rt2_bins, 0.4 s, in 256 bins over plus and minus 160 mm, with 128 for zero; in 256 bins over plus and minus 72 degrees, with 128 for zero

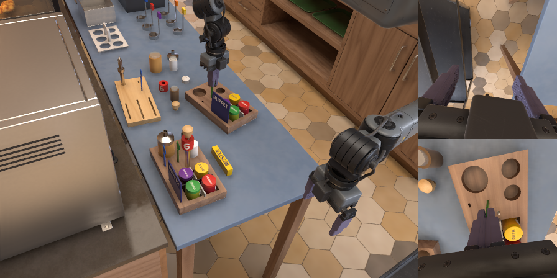R 259 -340 107, 1 0 -100, -95 -31 -1, 3. L 255 298 179, 0 0 -100, 0 -100 0, 94. Base. Camera 698 591 851, -30 -64 -71, -92 38 5

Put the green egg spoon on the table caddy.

0 128 128 128 128 128 128 198 128 128 128 128 128 128 0 128 128 128
